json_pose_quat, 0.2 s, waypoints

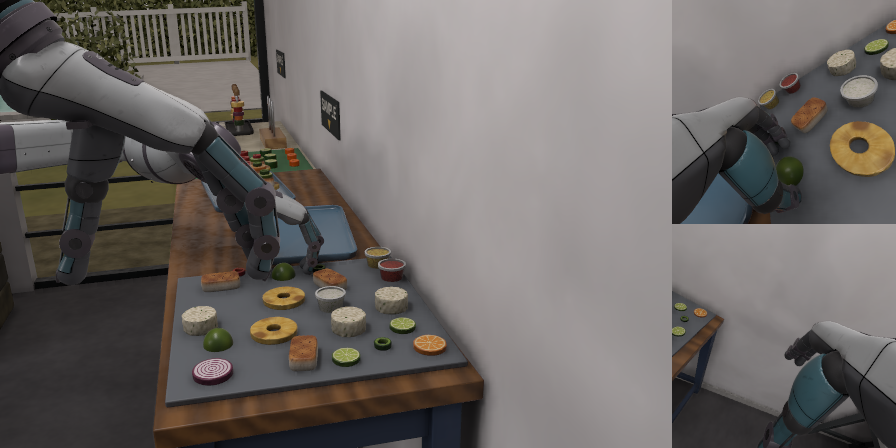R 582 -329 312, 1 0 -100, 100 0 1, 119, tips 21 -14 152, 30 130 154, 6 130 155. L 669 313 30, 0 0 -100, -98 -18 0, 59, tips 22 -18 153, 34 -98 155, 9 -98 154. Camera 679 -805 496, 7 94 -33, 100 -9 -3
{"right": {"position": [0.582, -0.329, 0.312], "rotation": [0.004, 0.706, 0.708, 0.006], "gripper": 0.119, "thumb": [0.021, -0.014, 0.152], "index": [0.030, 0.130, 0.154], "middle": [0.006, 0.130, 0.155]}, "left": {"position": [0.669, 0.313, 0.030], "rotation": [0.002, -0.767, 0.642, 0.001], "gripper": 0.059, "thumb": [0.022, -0.018, 0.153], "index": [0.034, -0.098, 0.155], "middle": [0.009, -0.098, 0.154]}}

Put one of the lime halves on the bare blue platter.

{"left": {"gripper": 0.050, "thumb": [0.022, -0.023, 0.153], "index": [0.034, -0.093, 0.155], "middle": [0.009, -0.093, 0.154]}}
